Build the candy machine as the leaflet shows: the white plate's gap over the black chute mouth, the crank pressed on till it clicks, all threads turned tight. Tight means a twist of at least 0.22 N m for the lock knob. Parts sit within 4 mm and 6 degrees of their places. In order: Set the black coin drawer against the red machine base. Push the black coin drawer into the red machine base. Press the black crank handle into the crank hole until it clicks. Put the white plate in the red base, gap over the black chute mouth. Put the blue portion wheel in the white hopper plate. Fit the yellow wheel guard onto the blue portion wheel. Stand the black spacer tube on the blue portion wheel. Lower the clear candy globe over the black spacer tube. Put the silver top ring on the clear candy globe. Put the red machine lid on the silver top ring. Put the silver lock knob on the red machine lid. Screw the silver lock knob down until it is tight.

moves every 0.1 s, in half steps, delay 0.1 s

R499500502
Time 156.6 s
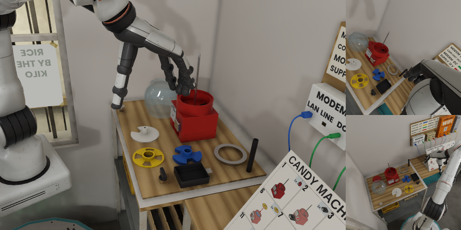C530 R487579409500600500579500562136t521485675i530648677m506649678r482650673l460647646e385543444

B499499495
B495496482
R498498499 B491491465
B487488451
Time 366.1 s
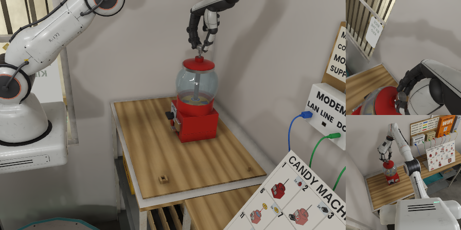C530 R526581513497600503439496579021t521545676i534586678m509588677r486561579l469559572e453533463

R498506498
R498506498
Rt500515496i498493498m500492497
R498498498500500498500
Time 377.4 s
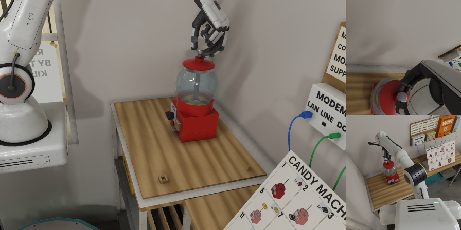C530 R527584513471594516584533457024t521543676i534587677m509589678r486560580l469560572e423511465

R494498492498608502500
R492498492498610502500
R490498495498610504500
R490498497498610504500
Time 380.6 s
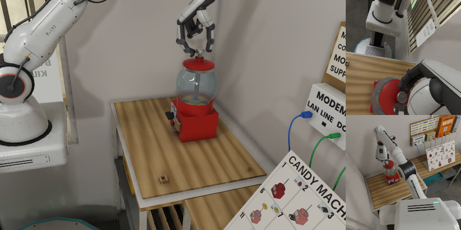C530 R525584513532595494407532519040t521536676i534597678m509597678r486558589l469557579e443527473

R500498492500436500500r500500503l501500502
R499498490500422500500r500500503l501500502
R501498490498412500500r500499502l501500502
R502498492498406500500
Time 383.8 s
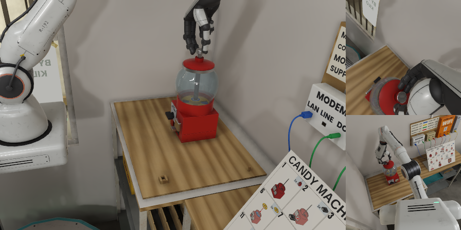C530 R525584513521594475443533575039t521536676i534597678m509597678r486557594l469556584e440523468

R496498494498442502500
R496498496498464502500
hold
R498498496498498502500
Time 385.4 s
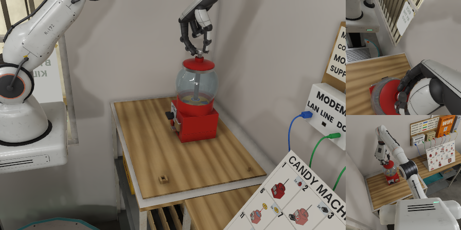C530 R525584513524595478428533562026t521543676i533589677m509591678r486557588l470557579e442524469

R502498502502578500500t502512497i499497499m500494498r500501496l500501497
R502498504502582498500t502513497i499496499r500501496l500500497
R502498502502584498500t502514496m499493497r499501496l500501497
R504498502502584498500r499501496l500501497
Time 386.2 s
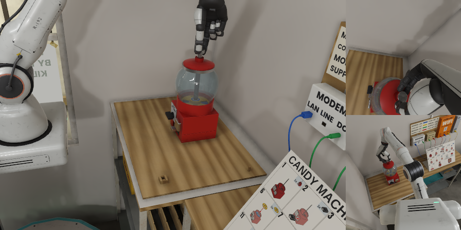C530 R525585514486594470536533587024t521543676i533588677m509590678r486559580l469560572e430515463

R504498496500584498500
R504498494500586496500
R502498494500584496500
R502498494498584498500
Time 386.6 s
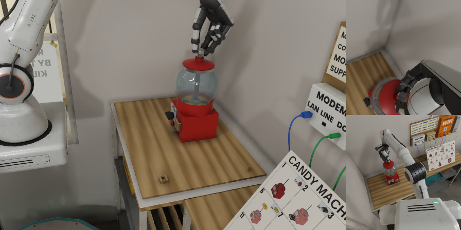C530 R526585514471594484581533549024t522543676i533588677m509590678r486560580l469560572e424511462

R502498492498584498500
R500498492498588498500
R498498492498590500500
R497498490498596500500
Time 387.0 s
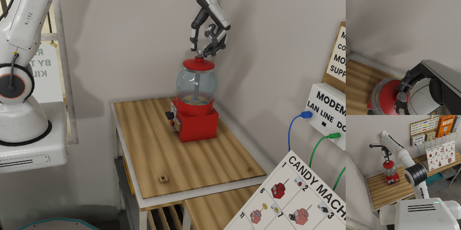C530 R526585514468594504594533490024t522544676i533588678m509590678r486560580l469560572e422511464

R495498490498600500500
R495498490498604502500
R493498490498608502500
R492498492498612502500
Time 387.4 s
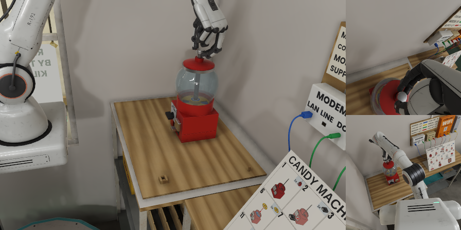C530 R527585513479594526560533428024t522543676i533588678m509590678r486560580l469560572e425513468

R490498493498612502500
R490500495498612504500
R490500497500610504500
R490498499500610502500
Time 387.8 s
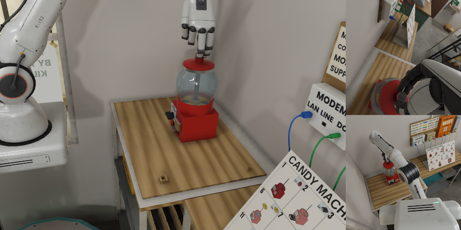C530 R526585513506595532486533407024t522543676i533588678m509590678r486560580l469560572e433519473

R490498501500612502500
R490500501502608502500
R490500503502606502500
R492498502502596502500t500515496i500495498m499491496r499501499
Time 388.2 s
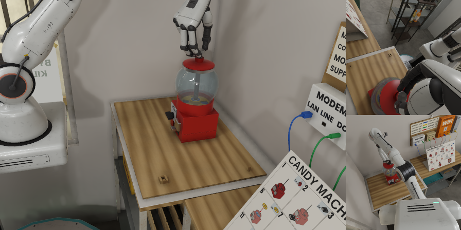C530 R526585512528594518421533447024t522543676i533588678m509590678r486560580l469560572e441526475

R494498504502588502500
R494498504502582502500
R496498502502568500500
R496498502504550500500
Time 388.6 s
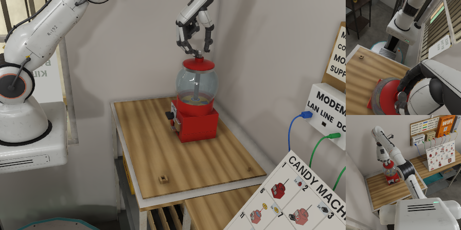C530 R525585513532595497405532505024t521543676i534587677m509590678r485561579l469560572e444528473

R496498500504526500500
hold
hold
Rt501511497i499497499m500494497
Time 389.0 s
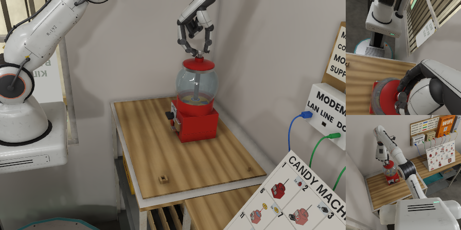C530 R525585513531595492408532522024t521543676i534587677m509590678r485561579l469560572e444527472

R498498498500498498500t500503499i500499500m500498499
R498498496500480498500t500499500i500501500m500501500
R498498494502460500500t500499500i500501500m500501500
R500498492500438500500t499498500i500502500m500502500
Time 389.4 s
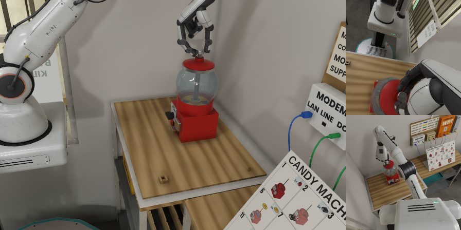C530 R525585513532595496406533512027t522541676i534588677m509591678r485561579l469560572e443527473

R502498492500424500500t499498500i500503500m500503500
R502498492498414500500t499496500i500504500m500504500
R504498492498406500500t500497500
R504498494498398500500i500503500r500500504l501498505
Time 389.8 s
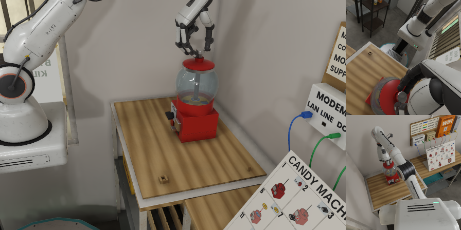C530 R526585513529594516416533458034t521538676i534592677m509595678r485561579l469560572e440525474

R506498492498394500500t501499500i500503501m500501500r501498505l500498504
R508498494498390498500r501497510l500497508
R508498496498388498500r501499506l500499503
R508496500498388498500i500501500r499500505l502497505
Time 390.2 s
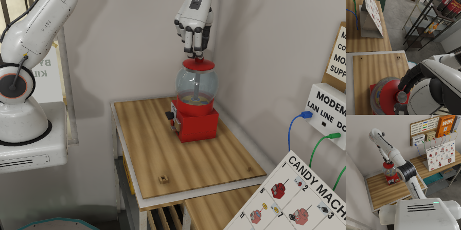C530 R526585513509594532472533410038t521537676i534596678m509596678r486558587l469557579e433519472

R508496502498388498500r499500503l502498504
R506496504500388498500r499500503
R504496504500388498500r500500503l500500502
R502496504502390496500r500499502l500501502
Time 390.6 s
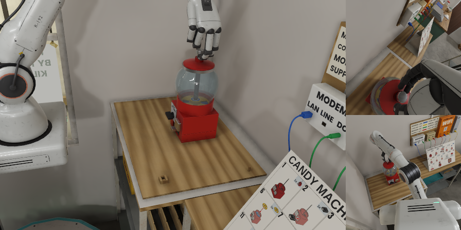C530 R526585513481594527549534420038t521537676i534596678m509596678r486558592l470555583e426514468

R502496506502394496500
R500496506502398496500
R500496506502404496500
R498496504502408498500
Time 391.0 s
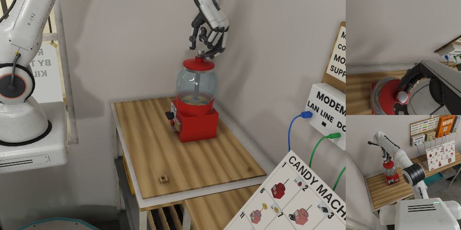C530 R526585514467594506592534479038t521537676i534596678m509596678r486557593l470556585e423511464

R496496504504414498500
R496496504504416498500
R496496502502416498500
R494498502502416500500
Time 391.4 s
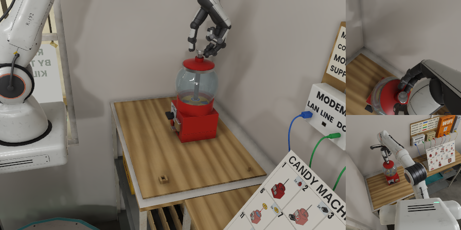C530 R526585514470594485585534540038t521537676i534596678m509596678r486557593l470556585e425512463

R492498500502416500500
R494496498504418500500
R492496498504418500500
R492498498502416502500
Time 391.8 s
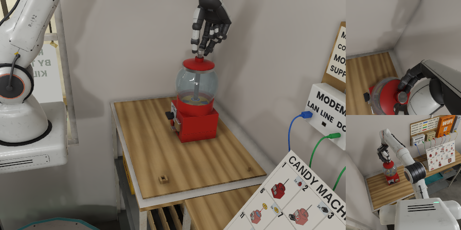C530 R525585514485594471545533583038t521537676i534596678m509596678r486557593l470556585e429514463

R492500498500414502500
R494498496500412502500
R492498494500414502500
R492498492500414502500
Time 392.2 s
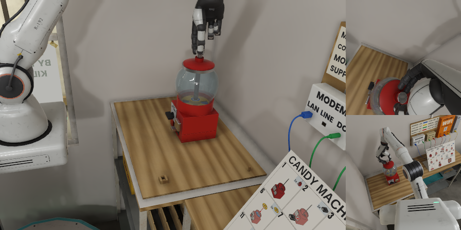C530 R525585514506595468485533593038t521537676i534596678m509596678r486557593l470556585e436519466

R494498492500416502500
R496498492498418502500
R496500492498428502500
R496500494498442504500
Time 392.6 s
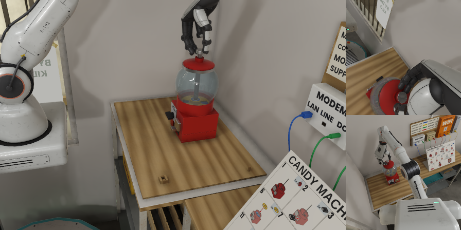C530 R525585513525594478433533566038t521537676i534596678m509596678r486557593l470556585e440523469

R498498496498464502500
R498500498498486502500
hold
hold
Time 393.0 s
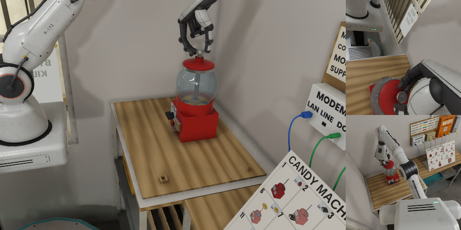C530 R525585513528595484419532549038t521537676i534596678m509596678r486557593l470556585e442525470

hold
Rt500505500i500494500m500494500
R498498496t500511500i500489500m500489500
Ri500489500m500489500
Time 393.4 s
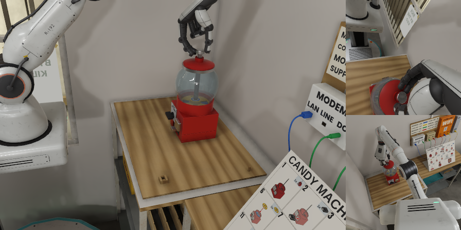C530 R525585513527595483419532549033t521539676i534593678m509593678r486557593l470556585e442526470

Rt500501500i499500500m500500499
Rt501507498i499501499m500498498r500501497l500500497
R500500498500504500500t502514496i499498498m500495497r500500496l501500496
R498498500500520500500t502515495i499495498m500493497r500500496l501501496
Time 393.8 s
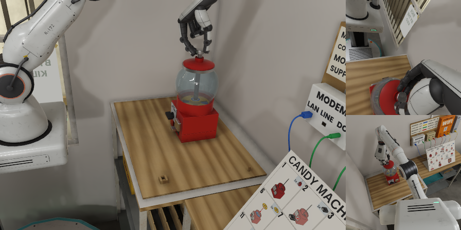C530 R525585513527595483419532550026t521543677i533589678m509591678r486557592l470556583e443526470

R498498500500540500500t501514496i499494498m500492497r500500496l501501496
R500498502500560500500t501511497i500495499r500501496l501501496
R500498504500576498500t501513497i500494499r500501496
R502498504500584498500t502515496m499491497r500501496l500501497
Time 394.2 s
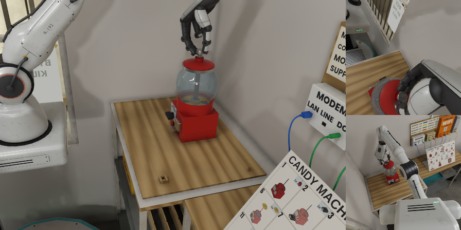C530 R525585513519595474441533574025t521543676i534588677m509591677r486558587l470557578e440523468

R502498502502586498500t502516495r500501496l500501497
R504498500502586498500r500501496l500501497
R504498500502588496500r500501497l500501497
R504498500502588496500
